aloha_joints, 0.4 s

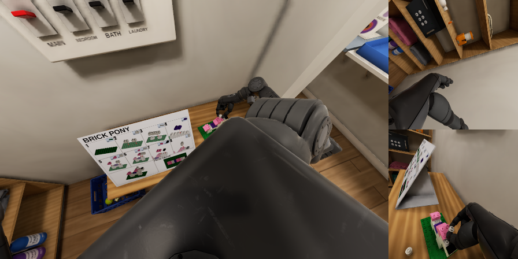R joints -37 39 38 103 94 -74 -44, 224 -428 849, -10 37 -93, 91 41 7, 3, tips 15 34 124, 16 58 126, 7 45 63, -10 43 56, -22 41 51. L joints 11 37 -9 123 -16 -62 163, 533 356 1129, 97 -21 14, -25 -88 40, 96, tips 15 12 123, 21 -106 124, 4 -106 125, -13 -107 122, -28 -104 102. Torso joints 364. Base. Head -44 62. Camera 37 -46 1437, 34 -33 -88, -69 -72 0
[0.193, 0.646, -0.149, 2.140, -0.274, -1.079, 2.850, 1.00, 0.015, 0.012, 0.123, 0.021, -0.106, 0.124, 0.004, -0.106, 0.125, -0.013, -0.107, 0.122, -0.028, -0.104, 0.102, -0.641, 0.676, 0.668, 1.791, 1.634, -1.287, -0.766, 0.03, 0.015, 0.034, 0.124, 0.016, 0.058, 0.126, 0.007, 0.045, 0.063, -0.010, 0.043, 0.056, -0.022, 0.041, 0.051, 0.364, 0.000, 0.000, 0.000, -0.768, 1.081]

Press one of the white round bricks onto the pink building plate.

[0.193, 0.646, -0.149, 2.140, -0.274, -1.080, 2.849, 1.00, 0.015, 0.012, 0.123, 0.021, -0.106, 0.124, 0.004, -0.106, 0.125, -0.013, -0.107, 0.122, -0.028, -0.104, 0.102, -0.639, 0.674, 0.664, 1.784, 1.632, -1.285, -0.775, 0.00, 0.016, 0.051, 0.118, 0.019, 0.038, 0.118, 0.007, 0.045, 0.063, -0.010, 0.043, 0.056, -0.021, 0.041, 0.051, 0.364, 0.000, 0.000, 0.000, -0.766, 1.080]
